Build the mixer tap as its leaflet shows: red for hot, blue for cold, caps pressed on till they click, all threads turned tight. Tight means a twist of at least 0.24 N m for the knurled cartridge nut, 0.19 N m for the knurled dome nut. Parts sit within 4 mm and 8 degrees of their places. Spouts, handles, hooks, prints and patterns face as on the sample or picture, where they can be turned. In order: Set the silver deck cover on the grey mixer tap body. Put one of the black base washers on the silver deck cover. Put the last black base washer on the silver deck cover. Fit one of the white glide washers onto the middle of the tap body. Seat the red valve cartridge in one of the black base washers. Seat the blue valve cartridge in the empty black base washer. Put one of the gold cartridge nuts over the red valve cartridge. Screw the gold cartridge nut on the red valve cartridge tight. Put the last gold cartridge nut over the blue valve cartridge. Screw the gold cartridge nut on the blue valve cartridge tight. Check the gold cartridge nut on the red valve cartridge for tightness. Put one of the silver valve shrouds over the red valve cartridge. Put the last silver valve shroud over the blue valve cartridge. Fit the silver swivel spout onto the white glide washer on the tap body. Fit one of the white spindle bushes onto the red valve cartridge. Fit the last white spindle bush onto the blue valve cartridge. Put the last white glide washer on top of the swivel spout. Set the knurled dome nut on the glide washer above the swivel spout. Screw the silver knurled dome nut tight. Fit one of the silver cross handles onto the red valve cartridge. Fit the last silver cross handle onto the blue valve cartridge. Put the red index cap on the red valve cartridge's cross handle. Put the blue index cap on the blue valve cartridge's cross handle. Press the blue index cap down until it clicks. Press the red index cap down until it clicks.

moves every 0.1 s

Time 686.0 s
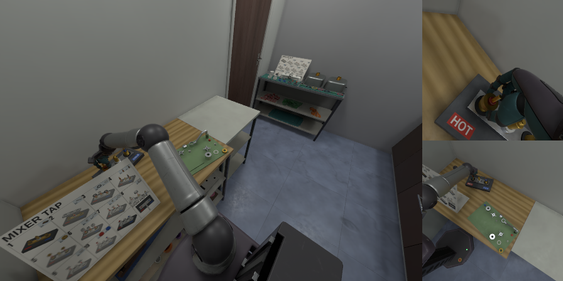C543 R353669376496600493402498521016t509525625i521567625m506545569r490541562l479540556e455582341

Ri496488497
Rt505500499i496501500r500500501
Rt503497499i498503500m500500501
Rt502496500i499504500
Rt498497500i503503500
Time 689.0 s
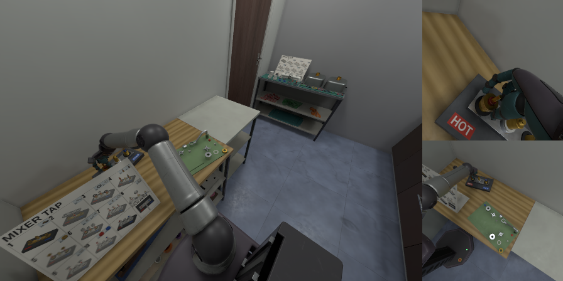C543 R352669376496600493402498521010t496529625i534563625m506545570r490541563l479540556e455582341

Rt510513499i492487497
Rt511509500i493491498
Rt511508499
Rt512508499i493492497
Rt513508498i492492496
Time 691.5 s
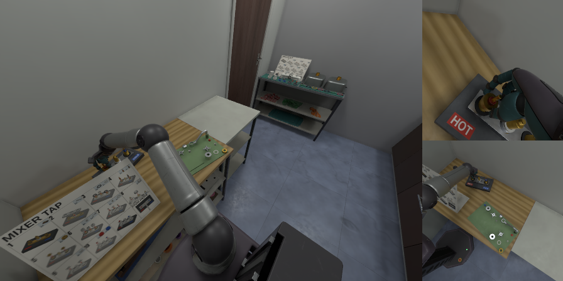C543 R353669376496600493402498521010t501529625i529563626m506545570r490541563l479540556e455582341

Rt514509497i491492496
Rt514511497i492491496
Rt513513497i493489497
Rt511514496
Rt506501499i497501500
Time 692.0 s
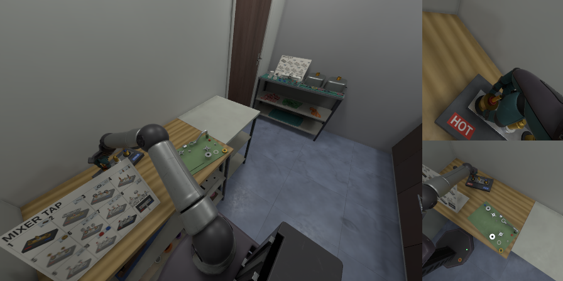C543 R353669376496600493402498521017t513524625i517568625m506545570r490541563l479540556e455582341

Rt503498499i498502500
Rt502496500i498504500
Rt499497500i501503500
R501500500t491499500i509501500
Rt483504500i516496500
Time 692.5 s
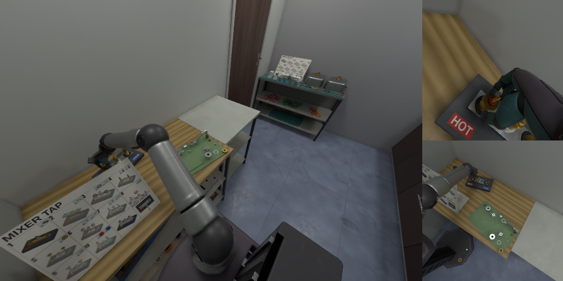C543 R352669376496600493402498521024t514520625i518572626m506545570r490541563l479540556e455582341

Rt481509500i517492500
Rt488510499i510491499
Rt499511500i502490499
Rt508512500i495489498
Rt511513499i493488497
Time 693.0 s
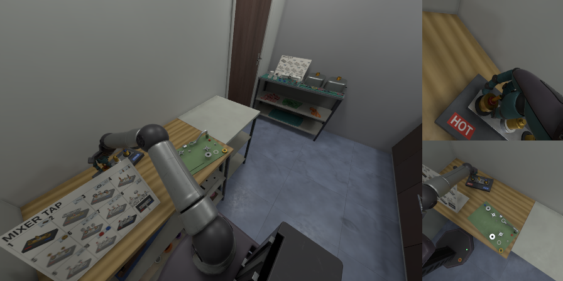C543 R353669376496600493402498521006t497531625i533560625m506545570r490541563l479540556e455582341

Rt512508500i494491497
Ri493492497
Rt512507499i492492497
Rt513508498i492493496
Rt514509497i491492496
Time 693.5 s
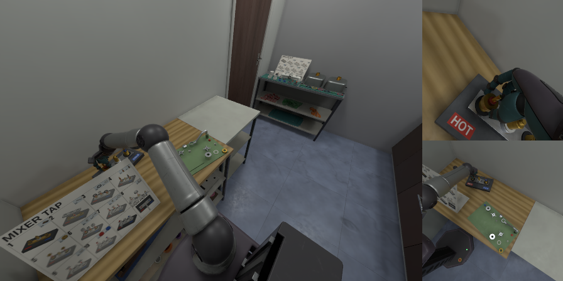C543 R352669376496600493402498521012t502528625i528564625m506545570r490541563l479540556e455582341

Rt514511497i491491496
Rt513512497i492490497
Rt512514497i495489497
hold
Rt504500499i497502500
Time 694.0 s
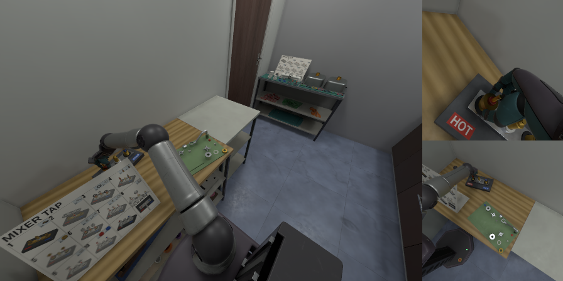C543 R353669376496600493402498521017t515524625i516568625m506545570r490541563l479540556e455582341

Rt502496499i498505500
Rt501496499
Rt495498500i506503500
Rt486502500i513498500
Rt481507500i518493500
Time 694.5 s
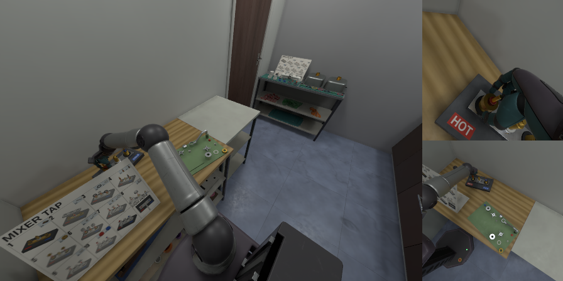C543 R352669376496600493402498521023t510520625i521572625m506545570r490541563l479540556e455582341

Rt484509500i514492500
Rt494510500i505491499
Rt505512500i497489498
Rt510514499i492487497
Rt512509500i494491498
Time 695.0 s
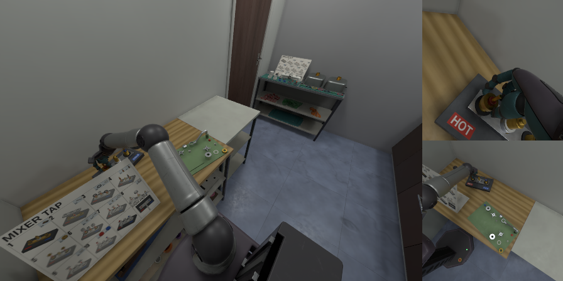C543 R353669376496600493402498521006t498532625i532561625m506545570r490541563l479540556e455582341

Rt511507500i494492498
Rt512507499i493492497
Rt512508499i492492497
Rt514509498i492492496
Rt514510497i492491496
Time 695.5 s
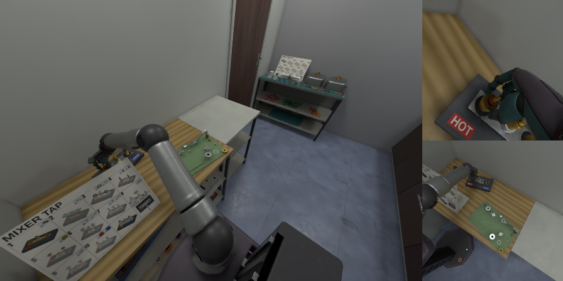C543 R352669376496600493402498521012t502528625i527564626m506545570r490541563l479540556e455582341

Rt514511496i492490496
Rt513513497i493489497
Rt511514497
Rt505501500i497501500
Rt503498499i498503500
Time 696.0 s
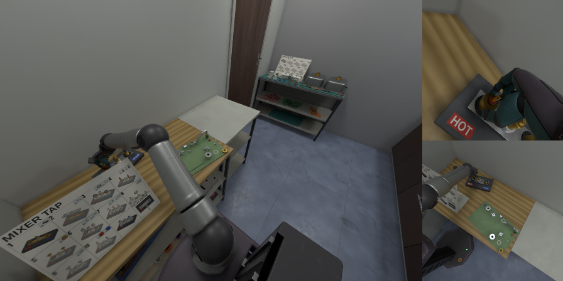C543 R353669376496600493402498521018t515523625i515569625m506545570r490541563l479540556e455582341

Rt502496499i499505500
Rt498497500i503503500
Rt489500500i510500500
Rt482505500i516495500
Rt482509500i516492500
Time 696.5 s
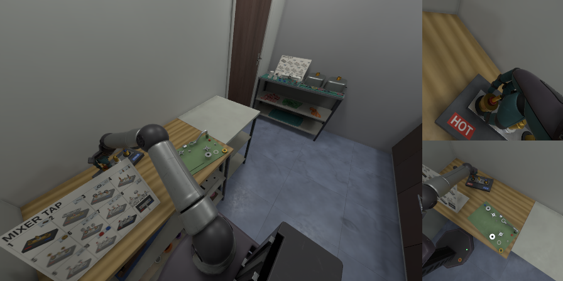C543 R352669376496600493402498521022t506521625i525571626m506545570r490541563l479540556e455582341

Rt490510500i509491500
Rt501511500i500490499
Rt509513499i494488497
Rt511513499i493488496
Rt511508500i494491497
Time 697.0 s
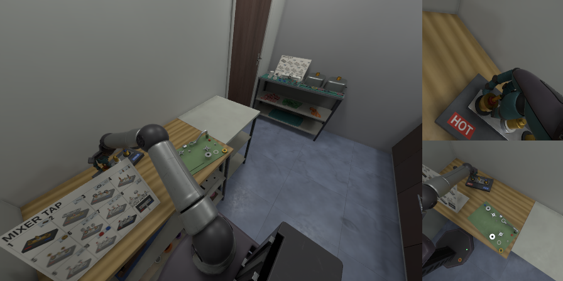C543 R353669376496600493402498521006t498532625i532560625m506545570r490541563l479540556e455582341

Rt512507500i493492497
Rt512507499i492493497
Rt514508498i492492496
Rt514510497i492492496
Rt514511497i492491497
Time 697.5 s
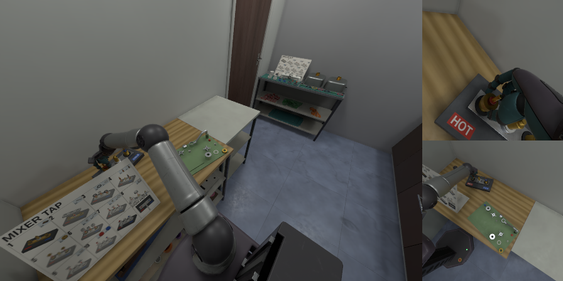C543 R353669376496600493402498521014t505526625i525565625m506545570r490541563l479540556e455582341

Rt513512497i492490497
Rt511514497i494489497
Rt509514496
Rt504499499i498502500
Rt502496499i499505500
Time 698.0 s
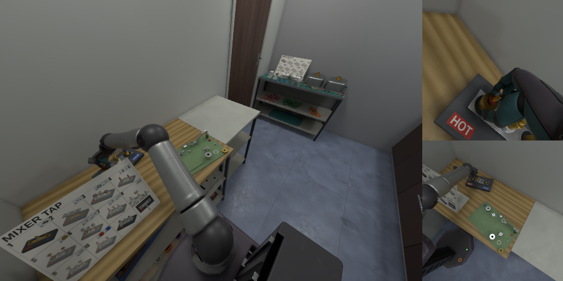C543 R353669376496600493402498521018t516523625i515568625m506545570r490541563l479540556e455582341

R501499499t499496500i500505500
Rt492499500i507502500
Rt484503500i514497500
Rt482508500i518492500
Rt487510500i512491500
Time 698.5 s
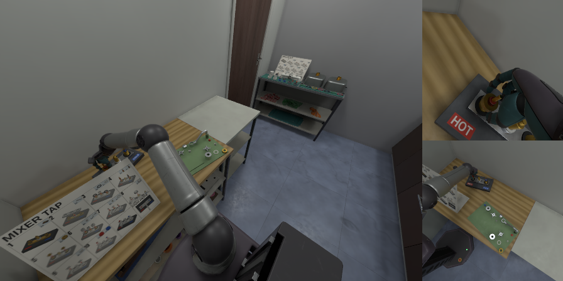C543 R352669376496600493402498521019t501523625i529569626m506545570r490541563l479540556e455582341

Rt497510500i504491499
Rt506512500i496489498
Rt510513499i492488497
Rt511509500i493491498
Rt511507499
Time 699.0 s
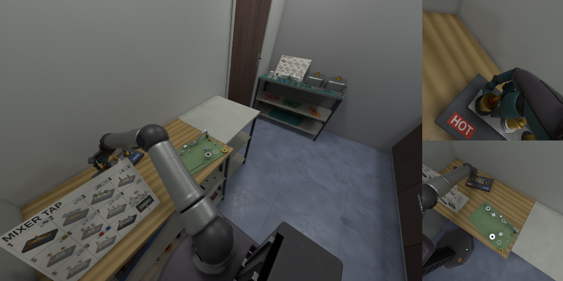C543 R353669376496600493402498521006t498532625i532561625m506545570r490541563l479540556e455582341

Rt512507499i493492497
Rt513508498i493492496
Rt514509498i492492496
Rt514510497i491492496
Rt514512497i492491497
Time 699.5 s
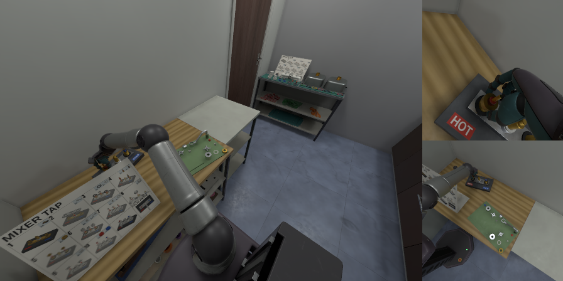C543 R352669376496600493402498521014t505526625i525565625m506545570r490541563l479540556e455582341

Rt513513497i494489497
Ri496488497
Rt505500499i497501500
Rt502497499i498504500
Rt501497499i499505500
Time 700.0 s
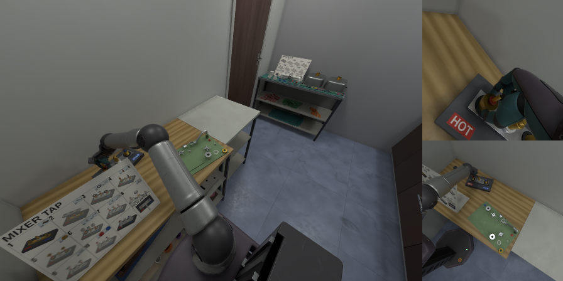C543 R352669376496600493402498521020t516522625i515570626m506545570r490541563l479540556e455582341

Rt496498500i504503500
Rt488501500i512499500
Rt482506500i518494500
Rt483509500i515492500
Rt492510500i507491499
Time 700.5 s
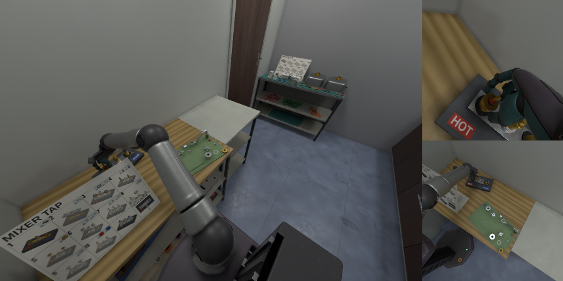C543 R352669376496600493402498521016t498525625i532568626m506545570r490541563l479540556e455582341

Rt502511500i498489498
Rt509513499i493487497
Rt512509500i493490498
Ri494492498
Rt512507500i493492497
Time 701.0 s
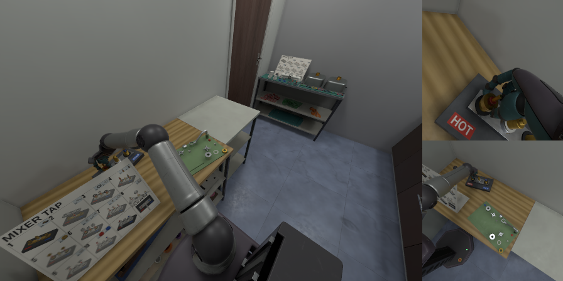C543 R352669376496600493402498521008t499530625i531561625m506545570r490541563l479540556e455582341

Rt513508499i493492497
Rt514509498i492492496
Rt514510497i491492496
Rt514511496i492491496
Rt513513496i493489496
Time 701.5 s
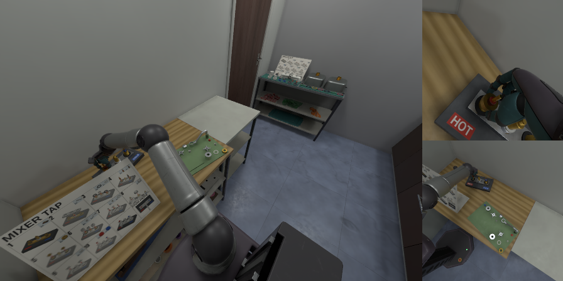C543 R352669376496600493402498521016t509525625i521567625m506545570r490541563l479540556e455582341

Rt511514496i495488497
Rt506501500i496501500
Rt503498499i498503500
Rt502496500i499505500
Rt498497500i501504500
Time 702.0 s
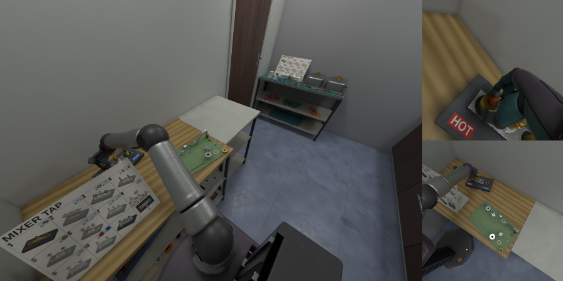C543 R352669376496600493402498521021t517522624i515571625m506545570r490541563l479540556e455582341

Rt491499500i509501500
Rt483504500i515496500
Rt482509500i517492500
Rt488510500i510491500
Rt499511500i502490499
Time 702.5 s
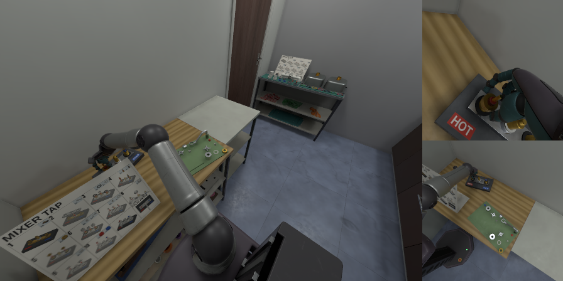C543 R352669376496600493402498521014t496527625i533566626m506545570r490541563l479540556e455582341

Rt508513500i495488498
Rt511513499i493488497
Rt512508500i494491498
Ri493492497
Rt512507499i492492497
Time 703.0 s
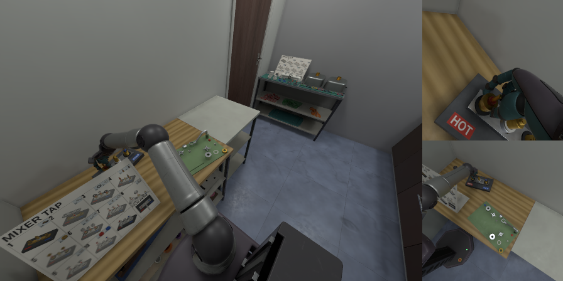C543 R352669376496600493402498521008t500530625i531562626m506545570r490541563l479540556e455582341

Rt513508498i492492496
Rt514509497i492492496
Rt514511497i492491496
Rt514512497i493490497
Rt512513497i494489497
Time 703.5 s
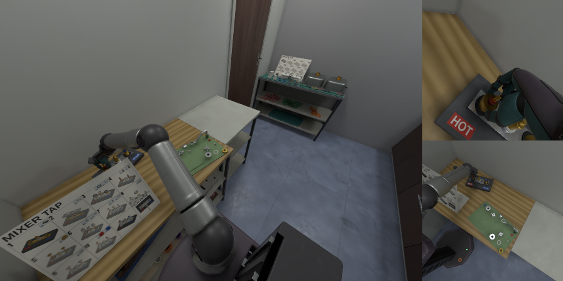C543 R352669376496600493402498521016t508525625i521567625m506545570r490541563l479540556e455582341

Rt510514496
R501499499t505500499i497502500
Rt503497499i499505500
Rt501497500
Rt494498500i505503500
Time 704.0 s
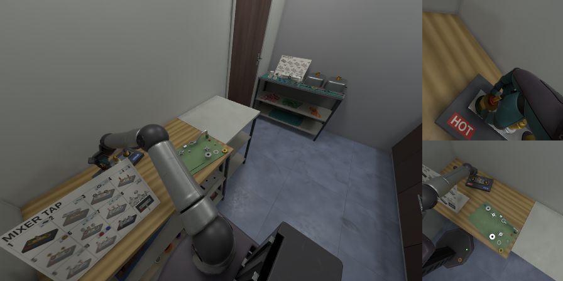C543 R352669376496600493402498521022t517521624i515572625m506545570r490541563l479540556e455582341

Rt486502500i513498500
Rt481507500i517493500
Rt484509500i514492500
Rt494510500i505491499
Rt505512499i497489498
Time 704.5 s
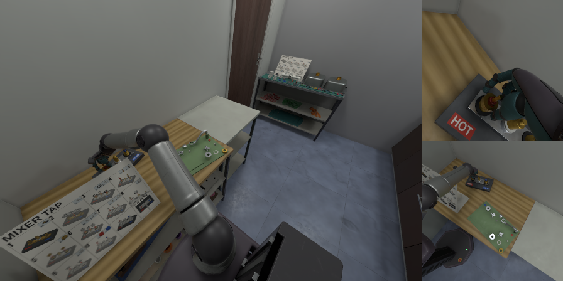C543 R352669376496600493402498521011t495528625i534564625m506545570r490541563l479540556e455582341

Rt511513499i493487497
Rt512509500i494491498
Ri494492498
R501499499t512507500i493492497
Rt513508499i492492497
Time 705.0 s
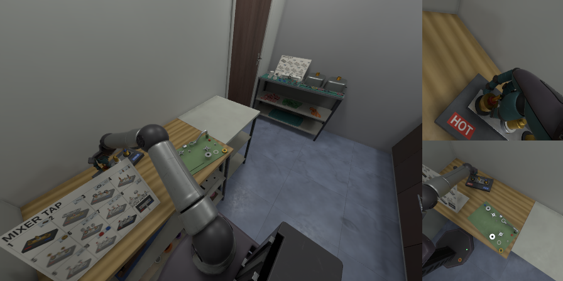C543 R352669376496600493402498521009t500530625i530562626m506545570r490541563l479540556e455582341

Rt514509498i492492496
Rt514510497i491492496
Rt514511496i492490496
Rt513513497i493489497
Rt511514496
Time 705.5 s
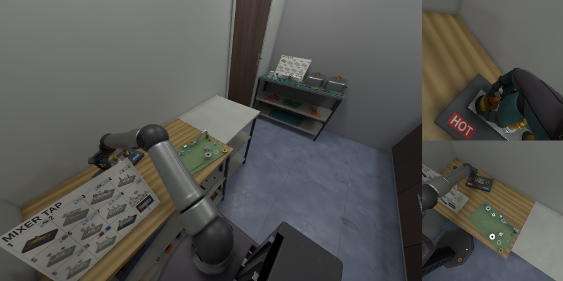C543 R353669376496600493402498521017t512524625i518568625m506545570r490541563l479540556e455582341

Rt505500500i497501500
Rt503497499i498503500
Rt502496500i499505500
Rt498497500i503503500
Rt489500500i510500500
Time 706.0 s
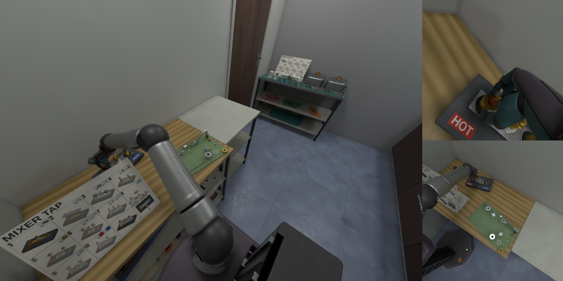C543 R353669376496600493402498521023t516520625i515573625m506545570r490541563l479540556e455582341

Rt482505500i516495500
Rt482509500i516492500
Rt490510500i509491500
Rt501511500i500490499
Rt509513499i494488497
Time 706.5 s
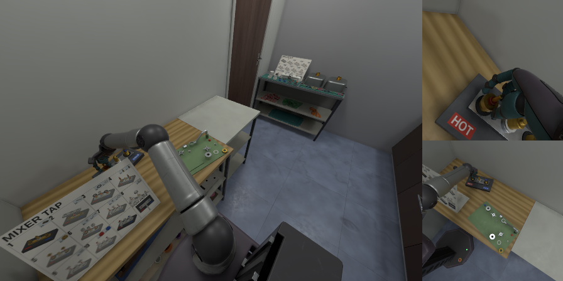C543 R353669376496600493402498521008t496530625i533562625m506545570r490541563l479540556e455582341

Rt511513499i493488496
Rt512508500i494491497
Rt512507500i494492497
Rt513507499i493493497
Rt513508498i491492496
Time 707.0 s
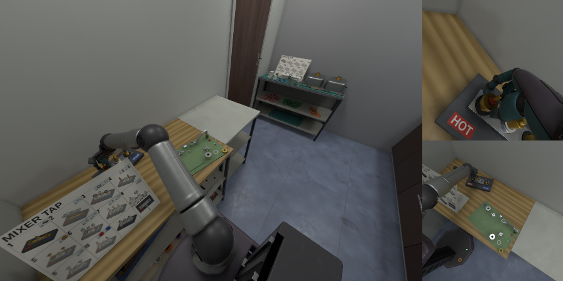C543 R353669376496600493402498521009t501530625i530562625m506545570r490541563l479540556e455582341

Rt514509497i491492496
Rt514510497i491491496
Rt514512497i493490497
Rt512513497i494488497
Rt510514496i497488497
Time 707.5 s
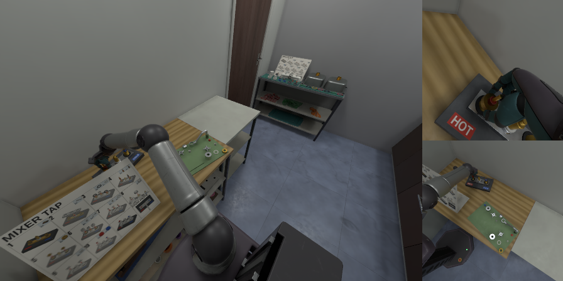C543 R353670376496600493402498521017t513524625i517568625m506545570r490541563l479540556e455582341

Rt504499499i498502500
Rt502496499i499505500
Rt500496500i501504500
Rt492498500i507502500
R501500500t484503500i514497500
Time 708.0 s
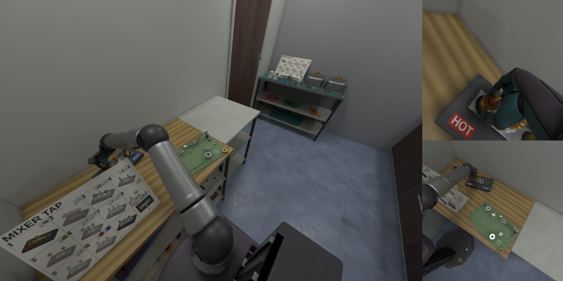C543 R352669376496600493402498521024t515520624i517573625m506545570r490541563l479540556e455582341

Rt481508500i517493500
Rt487510500i512491500
Rt497511500i504491499
Rt506512500i496488498
Rt510513499i493487497
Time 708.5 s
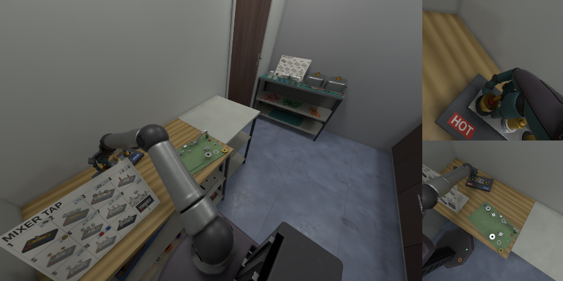C543 R353670376496600493402498521007t497531625i533561625m506545570r490541563l479540556e455582341

Rt512508500i494491498
Ri493492497
Rt512508499
Rt512509498i492493496
Rt514509497i492492496
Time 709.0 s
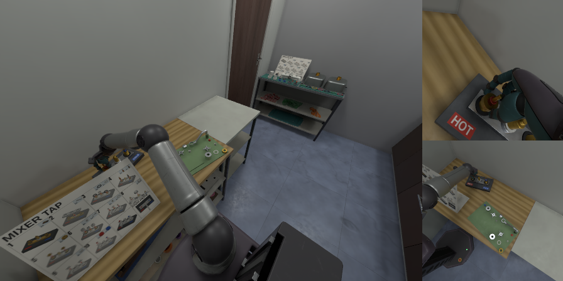C543 R352670376496600493402498521011t502528625i529563625m506545570r490541563l479540556e455582341

Rt514510497i491492496
Rt514512497i492490497
Rt512513497i493489497
Rt510514496
Rt504500499i497501500
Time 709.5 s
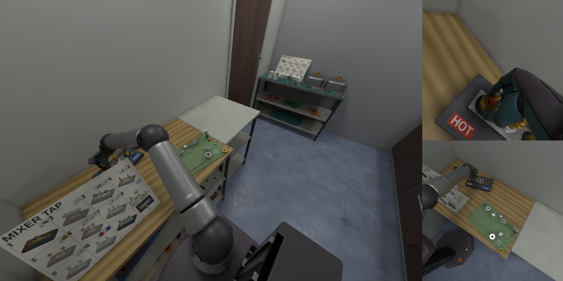C543 R353670376496600493402498521017t514524625i516568625m506545570r490541563l479540556e455582341

Rt503497499i499504500
Rt501496500i499505500
Rt496498500i504503500
Rt487501500i512499500
Rt482506500i518494500
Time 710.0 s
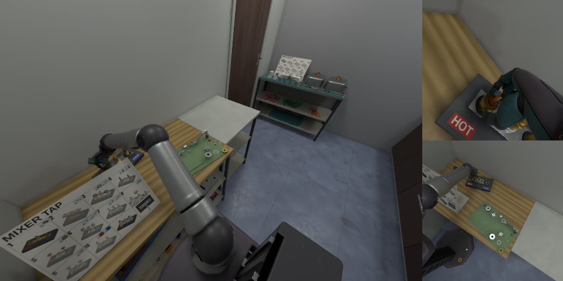C543 R353670376496600493402498521023t511521625i520572625m506545570r490541563l479540556e455582341

Rt483509500i515492500
Rt493510500i507491500
Rt503512500i498489499
Rt509513499i493487497
Rt512509500i493490497
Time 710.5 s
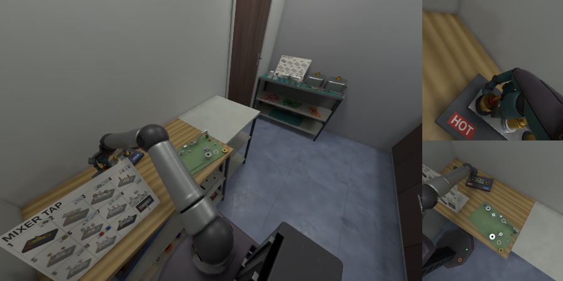C543 R353670376496600493402498521006t498532625i532560625m506545570r490541563l479540556e455582341

hold
Rt511507500i493492497
Rt512508499i492492497
Rt514508498i492492496
Rt515509497i492492496
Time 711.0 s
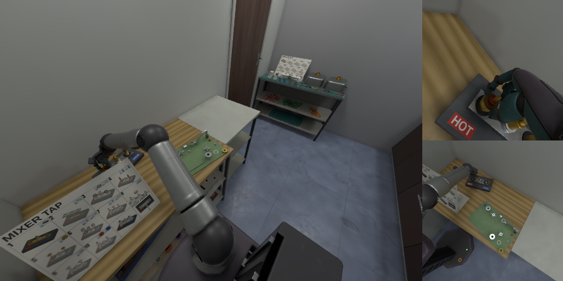C543 R352670376496600493402498521012t503527625i527564626m506545570r490541563l479540556e455582341

Rt514511497i492491496
Rt513512497i492489497
Rt511514497
Rt506501499i496501500
Rt503498499i498503500
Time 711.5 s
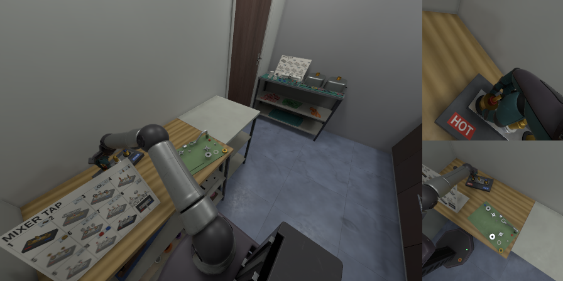C543 R353670376496600493402498521019t515523625i515569626m506545570r490541563l479540556e455582341

Rt502497499i499504499
Rt498497500i501503500
Rt491499500i509501500
Rt484504500i516496500
Rt482509500i518492500
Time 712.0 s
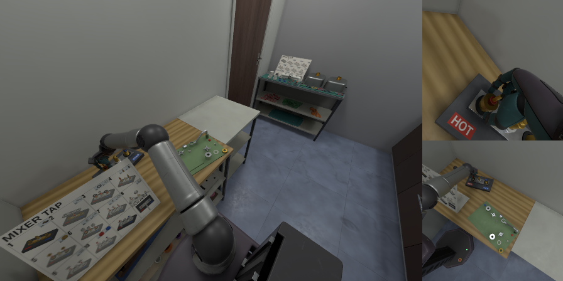C543 R353670376496600493402498521022t507521625i524572626m506545570r490541563l479540556e455582341

Rt488510500i510491500
Rt498511500i501490499
Rt507513499i494488497
Rt510513499i492488497
Rt512508500i494491498
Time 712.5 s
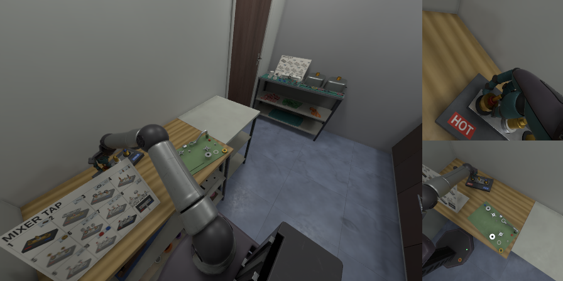C543 R353670376496600493402498521006t497532625i532560625m506545570r490541563l479540556e455582341

Rt512507500i494492497
Rt513507499i493492496
Rt513508498i492492496
Rt514509497i492492496
Rt514510497i492491497
